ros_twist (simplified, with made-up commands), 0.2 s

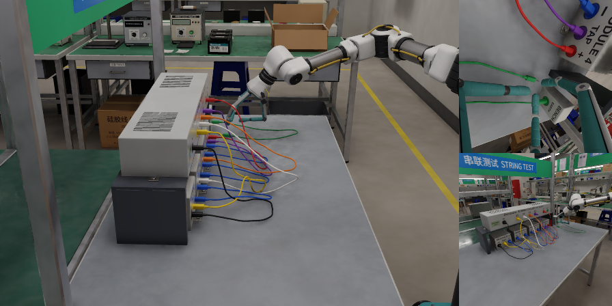R 743 -529 840, 56 -13 -82, 80 -18 57, 25, tips 0 -16 168, 18 9 199, -17 10 200. Base. Camera 683 1183 1460, 4 -92 -40, -100 -4 0

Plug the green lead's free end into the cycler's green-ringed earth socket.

twist: {linear: {x: 0.021, y: -0.013, z: -0.113}, angular: {x: 0.00, y: 0.00, z: 0.00}}
gripper: {position: 0.024}
thumb: {thumb_x: 0.000, thumb_y: 0.000, thumb_z: 0.000}
index: {index_x: 0.000, index_y: 0.000, index_z: 0.000}
middle: {middle_x: 0.000, middle_y: 0.000, middle_z: 0.000}
cmd_vel: {linear: {x: 0.000, y: 0.000}, angular: {z: 0.00}}
